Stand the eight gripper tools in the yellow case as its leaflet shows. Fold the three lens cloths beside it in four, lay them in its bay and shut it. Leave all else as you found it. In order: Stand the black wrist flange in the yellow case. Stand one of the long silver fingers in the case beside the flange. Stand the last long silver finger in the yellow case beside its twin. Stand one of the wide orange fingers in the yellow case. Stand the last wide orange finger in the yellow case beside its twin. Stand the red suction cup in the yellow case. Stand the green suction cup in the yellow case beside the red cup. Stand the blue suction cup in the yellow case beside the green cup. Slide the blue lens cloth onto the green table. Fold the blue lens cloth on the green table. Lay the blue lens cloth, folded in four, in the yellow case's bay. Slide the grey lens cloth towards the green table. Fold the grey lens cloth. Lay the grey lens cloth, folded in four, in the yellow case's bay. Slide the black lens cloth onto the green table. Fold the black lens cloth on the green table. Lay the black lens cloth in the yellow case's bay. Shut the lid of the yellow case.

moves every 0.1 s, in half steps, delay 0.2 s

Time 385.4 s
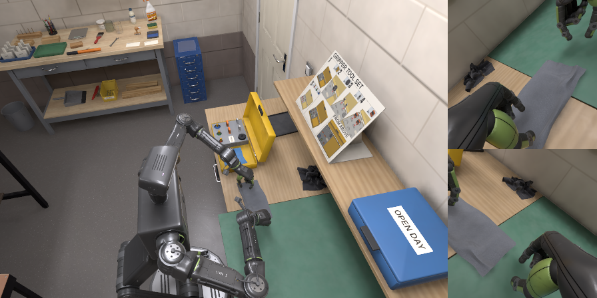C547 R526833430492598516588499547014t515526624i515567625m507544574r490540566l479539560e509783333 L510838486497599488405501531024t515480624i515427626m506456574r490460566l478461560e430766543

R514490480499490499500e496484479 L510500485506530497500t500502500i500498500
R510492485500490500500e496488484 L509500486503530497500t500501500
R509492486500490500500e496490487 L509500486503532497500t500501500
R509492489499492499500e497492489 L509502486503532497500t500501500
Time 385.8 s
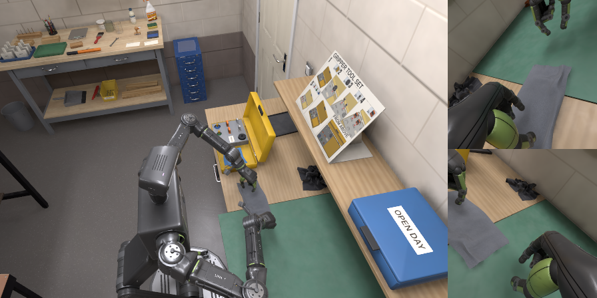C547 R529831425491599514584500555014t515526624i515567625m507544574r490540566l479539560e508779328 L513838483495600492415500552027t515482624i515424626m506456574r490460566l478461560e436765541

R509494489499492499500e497494489 L507506485503532497500t500502500i500499500
R509494489500492500500e497490489 L509504486503532497500
R510492487500492500500 L509504486503532497500i500498500
R509490489500490497500 L507506485504532499500
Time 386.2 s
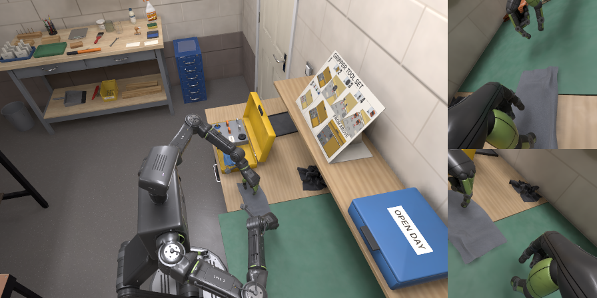C547 R532830423491599512580500560014t515526624i515567625m507544574r490540566l479539560e508777325 L515840480496600495430500571028t515483624i515424626m506456574r490460566l478461560e442766539

R509492489499490499500 L509506486504532496500t500501500
R509492489500492500500 L507504487503532497500
R509492489500492500500 L507504487503530497500t500502500i500499500
R509492489499492499500 L507506487503530497500
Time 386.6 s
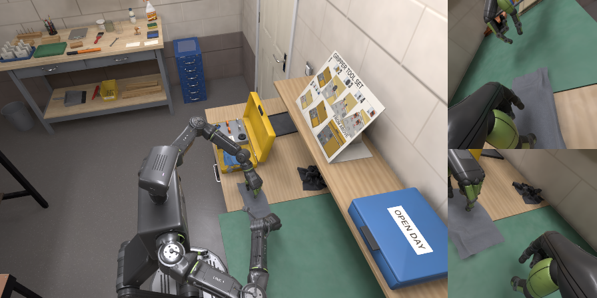C547 R534829421490599511576500566014t515526624i515567625m507544574r490540566l479539560e507775323 L517841477497600499449500586030t515484624i515422626m506456574r490460566l478461560e448769537

R510492490499492499500 L507504487504530499500i500498500e531506483
R509494489500492500500 L506504489504528499500i500499500e531500483
R506494492500494500500 L506502489503524497500
R504494493500496500500 L503502492501516499500
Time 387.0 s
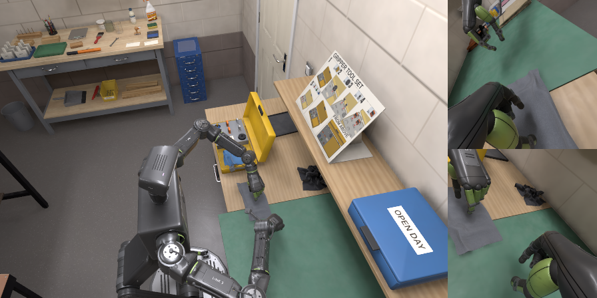C547 R536828419490599510571500570014t515526624i515567625m507544574r490540566l479539560e507774322 L519843475498600502470498595032t515485624i515421626m506456574r490460566l478461560e454770534

L500500494501510499500
R500496497500498500500
R499498499 L499498499500502500500
hold
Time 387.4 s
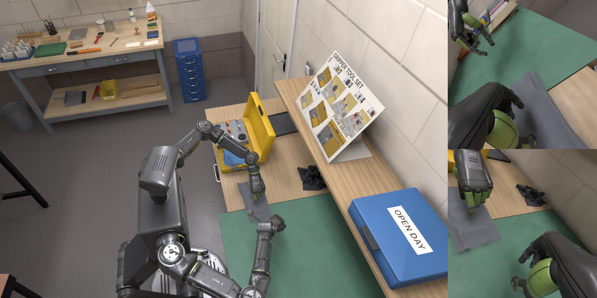C547 R537827418490599510570500572014t515526624i515567625m507544574r490540566l479539560e506774321 L520843474500600503478497598032t515485624i515421626m506456574r490460566l478461560e456771532

hold
L500500500
L500504500
L499508499
L499510499
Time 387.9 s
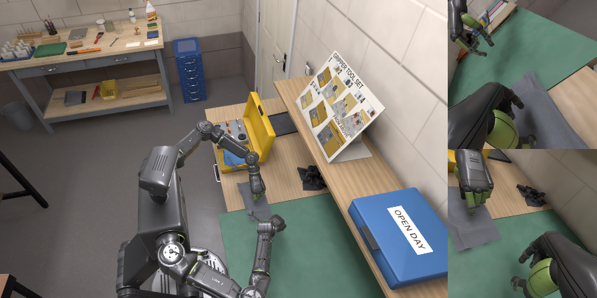C547 R537827418490599510569500572014t515526624i515567625m507544574r490540566l479539560e506774321 L520844474499600502479498598032t515485624i515421626m506456574r490460566l478461560e456771532

L500514500
L500516500
L497514500
L497510500
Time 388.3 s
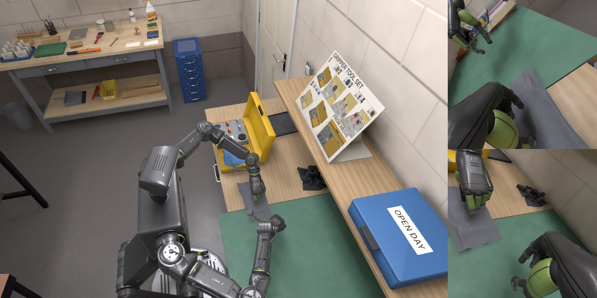C547 R537827418490599510569500572014t515526624i515567625m507544574r490540566l479539560e506774321 L520847474499600502478498598032t515485624i515421626m506456574r490460566l478461560e457773532

L500508500
L500506500
hold
hold
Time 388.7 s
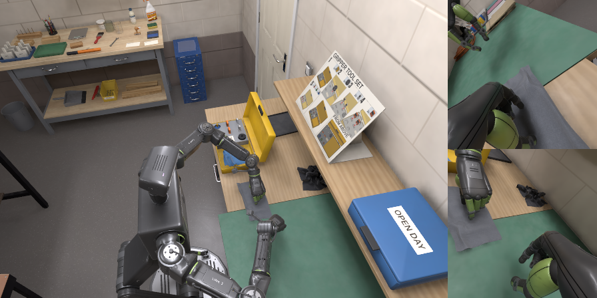C547 R537827418490599510569500572014t515526624i515567625m507544574r490540566l479539560e506774321 L521849474500600502479498598032t515485624i515421626m506456574r490460566l478461560e457774531

L499502499t500496500i500504500
L499502496t501490499i501509499m500500498r500500498l501500498
L499502496t501485498i501515498m500500497r500500497
L499502496t501486498i501515498m500500497r500500497l501500497
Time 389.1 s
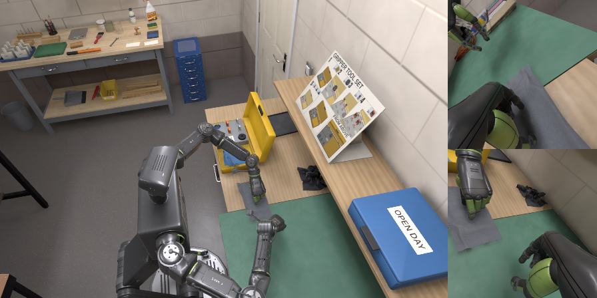C547 R537827418490599510569500572014t515526624i515567625m507544574r490540566l479539560e506774321 L521849474500600502479498598026t515481624i515424625m506456574r490460565l479461559e457774531

L499502496t501489498i501511498m500500497r500500497
L499500496503500500500t499506501i499495501m500500503r500500503l500500502
L499500496t499509502i498489502m500500502r500500502l500500502
L497500494t499507502i498489503m500500502r500500502
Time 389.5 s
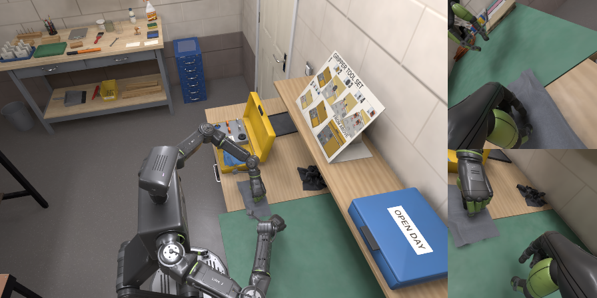C547 R537827418490599510569500572014t515526624i515567625m507544574r490540566l479539560e506774321 L521850473499600503479497598007t516469622i517438623m506456571r490460563l479461557e458774531

L497500494i498492502m500500502r500500501l500500501
L500502494t500499500i499495501
L500504494t500494499i500503499m500500501
L499504493t500496500i500503500r500500501
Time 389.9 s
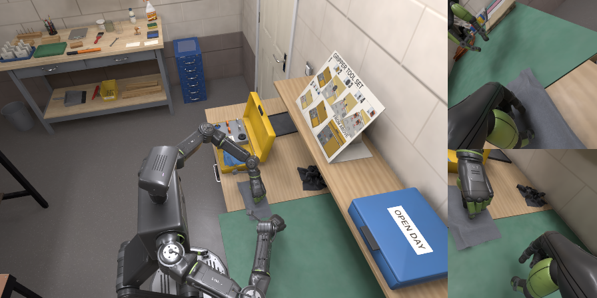C547 R537827418490599510569500572014t515526624i515567625m507544574r490540566l479539560e506774321 L521849472500600503479497598017t515476624i515431625m507457574r490460565l479461559e458774531

Lt500496500i500503500r500499500
L499502496i500501501r500500501
L499502496r500501500
L499502496503500500500t501494499i501505499m500500498r500500498l500500498
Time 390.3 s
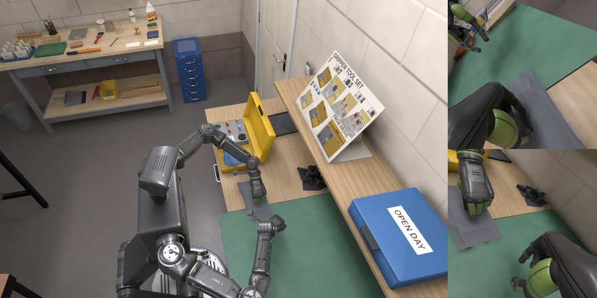C547 R537827418490599510569500572014t515526624i515567625m507544574r490540566l479539560e506774321 L521849471500600503479497598010t515471624i515436625m507457574r490459566l479461559e459774530

L499504496t500499500i500499500m499500500r500500499l501500500
L499502496501500501500t500496499i500504499m500500499r500499499l500500499
L499502496t499499501i499500501m500500501r500500501l500500501
L499502496t500498501
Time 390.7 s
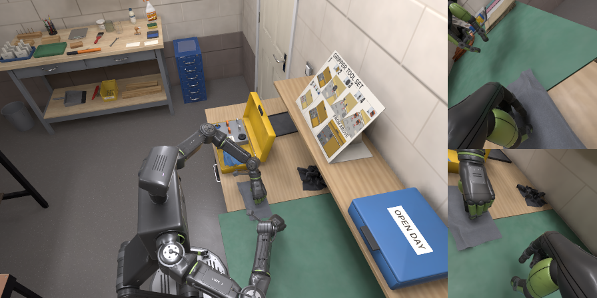C547 R537827418490599510569500572014t515526624i515567625m507544574r490540566l479539560e506774321 L522849470499600504478496598005t516468624i516439624m506457573r490460565l479461559e460774530

L499502496t500498501i500500502
L497502494t500496500i500501501
L497502494503500500500i500502501
Lt500495498i500502499
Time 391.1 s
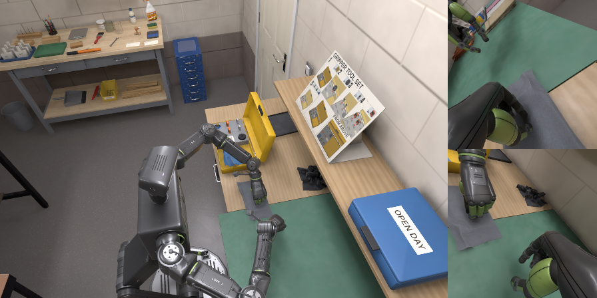C547 R537827418490599510569500572014t515526624i515567625m507544574r490540566l479539560e506774321 L522849469499600504478496598000t515465625i516443625m506457574r490460566l478461559e460774529

L499504496t501490497i501507498m500500497r500500498l501500498
L499504496t501486496i502511496r500500497
L497502497m500500497r500500497l501500497
Lt501490496m500500497r500500497
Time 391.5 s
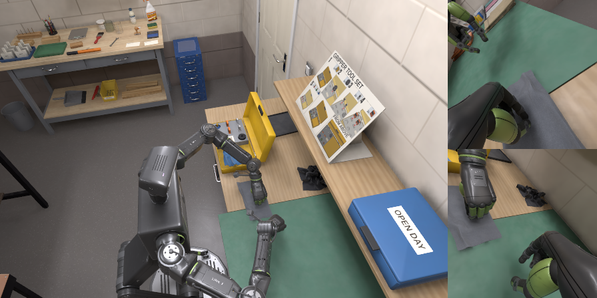C547 R537827418490599510569500572014t515526624i515567625m507544574r490540566l479539560e506774321 L522850468499600505478495598000t516459623i517448624m506456572r490460564l479461558e461774529

Lt501489496m500500497r500500497l500500498
Lm500500497r500500497l500500498
Lm500500497r500500497l500499498
Lm500500497r500499497l500499498
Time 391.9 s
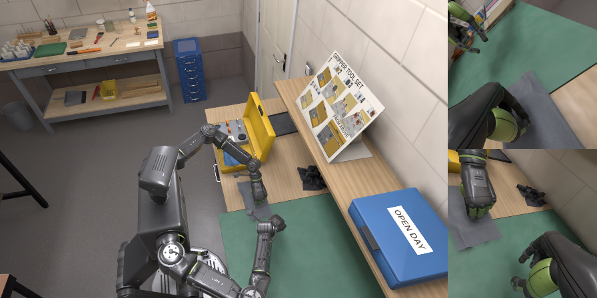C547 R537827418490599510569500572014t515526624i515567625m507544574r490540566l479539560e506774321 L522850468499600505478495598000t515458623i517448624m506456568r490460560l479461555e461774529

Lm500500497l500499498
L497500500m500500497l500499498
Lm500499498r499499498
L497496500m500499498l500499499
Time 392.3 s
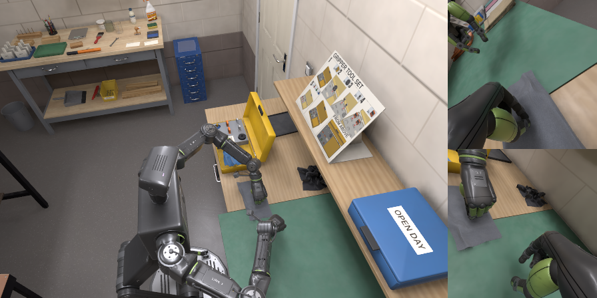C547 R537827418490599510569500572014t515526624i515567625m507544574r490540566l479539560e506774321 L522850468499600505478495598000t515458623i517448624m507456564r490459558l478459552e461774529

L497494500m500499499
L497492500t501493498i501506498m500500502r500500502l500500501
L499490499t500502500i500499500m500501507r500501506l501502504
L497490500t500507501i499495501m500501506l500501505
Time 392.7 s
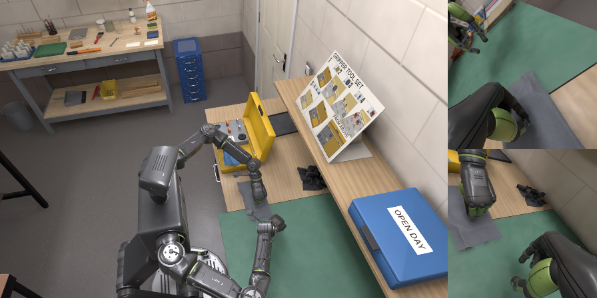C547 R537827418490599510569500572014t515526624i515567625m507544574r490540566l479539560e506774321 L522849468499600505478495598000t515458623i517447624m507455563r490459557l478458552e461774529

L497490503t500510501i499491501m500501508l500501503
L499492504r500500502l500500502
L497496506497500500500t500506500i499494500r500500502l500500502
L497498508t500505500i499495500r500500502
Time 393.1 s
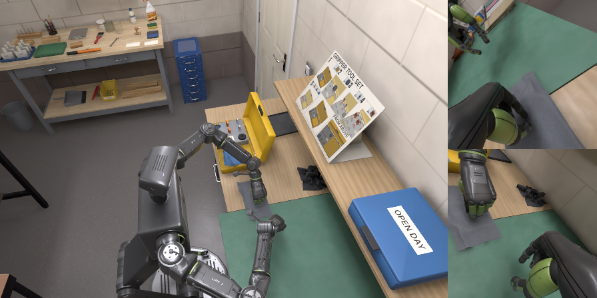C547 R537827418490599510569500572014t515526624i515567625m507544574r490540566l479539560e506774321 L522847469499600505478495598004t515467624i516439625m507457573r490460562l478460556e460773529

L497498508t500506500i499495500r500500502e499494501
L498496507t500506500i500494500r500500502l501500501
L497496506499500499500t500506500i500495500
L496498507t500506500i500494500
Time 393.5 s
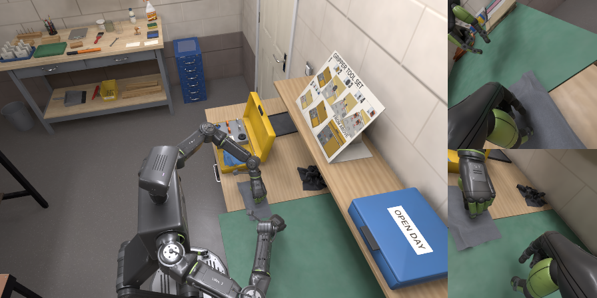C547 R537827418490599510569500572014t515526624i515567625m507544574r490540566l479539560e506773321 L522847471499600504478496598014t515473624i515433625m507457574r490460565l478460558e459772530

L496498507t500505500i500494500l500501501
L497498508t500506500i500494500
L497498508497500500500t500505500i500495500
L498496507t500506500i500495500
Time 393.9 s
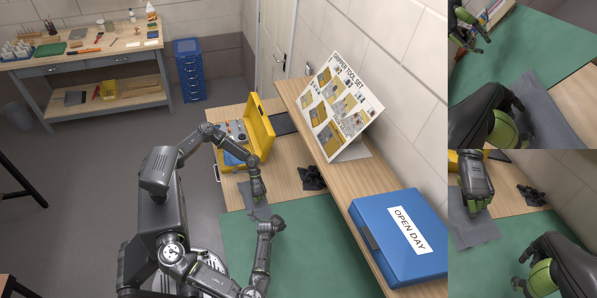C547 R537827418490599510569500572014t515526624i515567625m507544574r490540566l479539560e506773321 L521847473500600503479497598024t515480624i515426625m507457574r490460566l478461559e458773531

L497496506t500505500i500495500
L496496507t500506500i500495500
L496498507t500505500i500495500
L497498506499500499500t500505500i500495500
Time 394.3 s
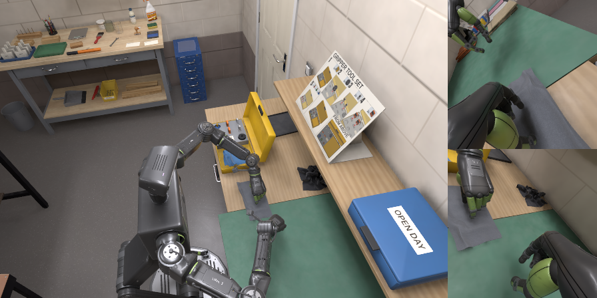C547 R537827418490599510569500572014t515526624i515567625m507544574r490540566l479539560e506773321 L521847474500600502478498598034t515487624i515419625m507457574r490460566l478461559e457773532

L497498506t501504500i500496500
hold
Lt500501500
L497498500
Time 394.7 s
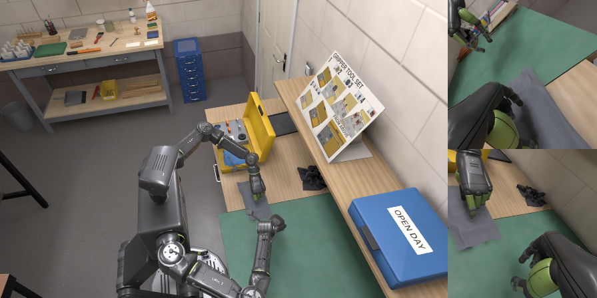C547 R537827418490599510569500572014t515526624i515567625m507544574r490540566l479539560e506773321 L521847476500600501478499598042t515492624i515414625m507457574r490460566l478461559e456773532

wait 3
L499502499
L499508499
L499512499
L499510499
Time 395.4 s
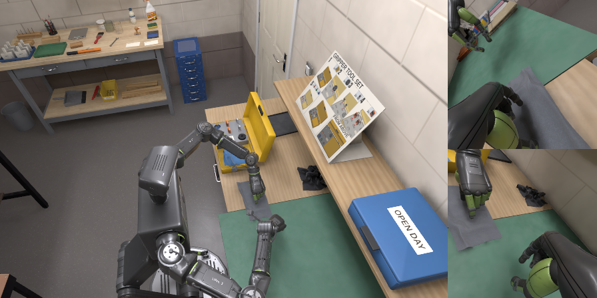C547 R537827418490599510569500572014t515526624i515567625m507544574r490540566l479539560e506773321 L520848476500600501478499598042t515492624i515414625m507457574r490460566l478461559e456774532

L499504499
hold
hold
L499502499t500496500i500504500
L499504496t500490500i500510500m500500498r500500498l501500498
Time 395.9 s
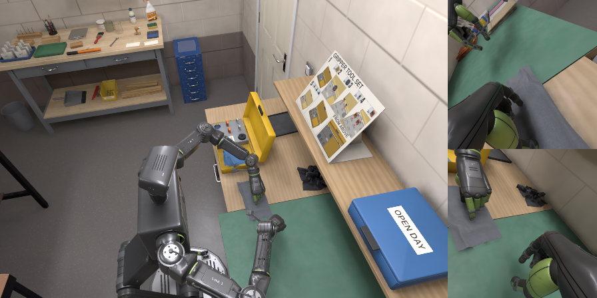C547 R537827418490599510569500572014t515526624i515567625m507544574r490540566l479539560e506773321 L520849476500600501478500598042t515492624i515414625m507457574r490460566l478461559e456775532

L500504494t501485499i501516499m500500497r500500497
L499504496t501486499i501516499m500500497r500500497l501499497
L499504496t501487498i501514498m500500497r500500497
L499504496t500493499i500507499m500500497l500500498
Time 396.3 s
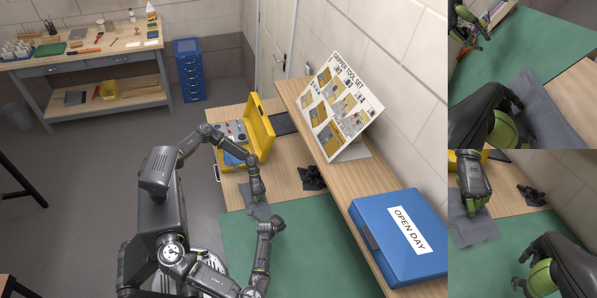C547 R537827418490599510569500572014t515526624i515567625m507544574r490540566l479539560e506773321 L521849475500600500478500598022t515479624i516428624m507457571r490460563l479460557e456775532

L499502496t500499500i500501500m500500499r500500499l501500500
L499502496501500501500t499506501i499494501m500500503r500500502l500500502
L499502496t499509502i499490502m499500505l500501503
L499502496t500507501i499492502m499500505r500500502
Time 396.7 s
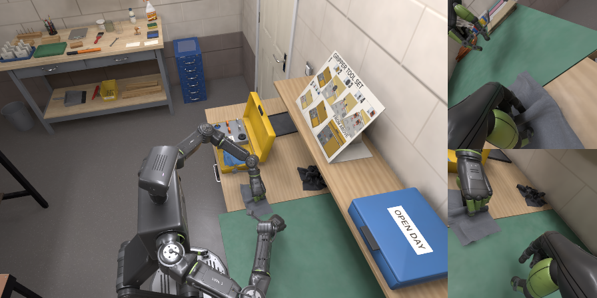C547 R537827418490599510569500572014t515526624i515567625m507544574r490540566l479539560e506773321 L521850474500600501478499598014t515474623i516433624m507457570r490460562l479460556e457775531

L499502493t500505501i499493502m500500502r500500502l500500502
L499504493t500499500i499497501r500500502
Li499498501
L499504496503500500500t500498500i500499500
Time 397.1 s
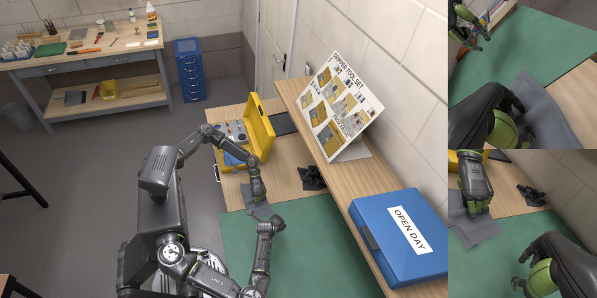C547 R537827418490599510569500572014t515526624i515567625m507544574r490540566l479539560e506773321 L521849473500600501478499598024t515481624i515428625m506457574r490460565l478461559e458775531

L499504493t501493499i501505499
L499504493t501488498i501510498m500500497r500500497l500500498
L499504493t501486497i501512498l501500497
Lt500489498i501510498m500500497r500500497
